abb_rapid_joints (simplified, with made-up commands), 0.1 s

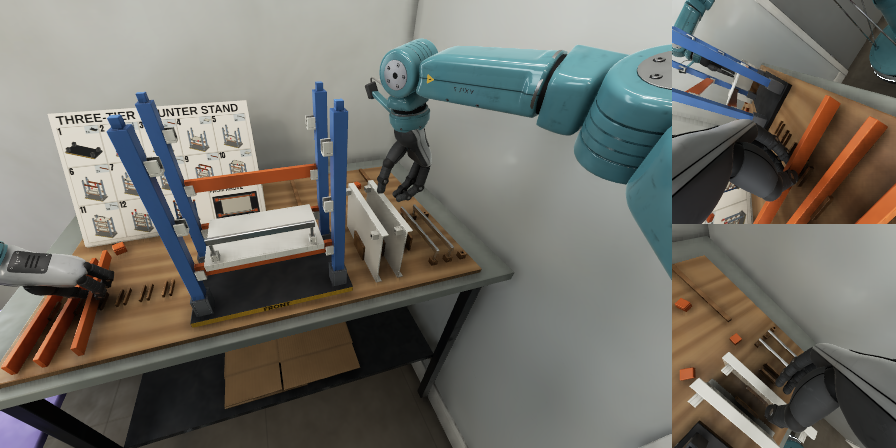R joints 124 29 -113 61 -76 94 -62, 630 -265 986, 0 45 -89, 0 -89 -45, 27, tips 16 26 124, 22 68 125, 5 68 125. L joints 89 52 -78 66 117 -65 -93, 628 322 865, 34 0 -94, 0 100 0, 2, tips 17 -40 122, 23 -58 124, 4 -56 122. Torso joints 212. Base. Head -16 38. Camera 192 -23 1278, 76 -22 -61, -27 -96 0
T_ROB_R: MoveAbsJ [124.3,29.3,-113.5,61.1,-76.5,94.0,-62.5], v10, fine, tool0;
T_ROB_R: g_MoveTo 27.3;
T_ROB_R: Set_thumb [15.6,25.9,124.3];
T_ROB_R: Set_index [21.6,68.3,125.1];
T_ROB_R: Set_middle [4.6,68.2,125.0];
T_ROB_L: MoveAbsJ [88.7,52.2,-77.5,66.1,117.3,-64.9,-92.6], v10, fine, tool0;
T_ROB_L: g_MoveTo 2.0;
T_ROB_L: Set_thumb [17.1,-39.8,122.0];
T_ROB_L: Set_index [22.6,-57.6,123.8];
T_ROB_L: Set_middle [4.1,-56.2,122.4];
Set_torso [212.3];
Set_base [0.0,0.0,0.0];
Set_head [-15.9,37.9];

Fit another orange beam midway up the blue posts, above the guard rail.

T_ROB_R: Set_thumb [15.3,25.8,124.5];
T_ROB_R: Set_index [21.6,68.4,125.1];
T_ROB_L: MoveAbsJ [90.3,53.4,-76.9,68.3,116.8,-65.8,-89.3], v150, fine, tool0;
T_ROB_L: g_MoveTo 0.0;
T_ROB_L: Set_thumb [19.5,-60.4,112.2];
T_ROB_L: Set_index [21.3,-47.5,119.7];
T_ROB_L: Set_middle [4.8,-45.5,117.1];
Set_base [-0.1,0.0,0.0];
